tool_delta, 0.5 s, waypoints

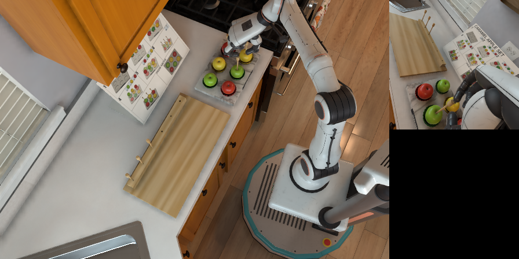R 87 1293 807, -1 100 0, -99 -1 -16, 12, tips 24 43 155, 25 90 156, 9 61 101, -14 58 89, -30 56 80. Base. Camera 1460, -8 93 35, 100 8 0

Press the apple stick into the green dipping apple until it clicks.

R501493524500501500500t500500500i499500500m500501504r500499505l500500504 B500500500
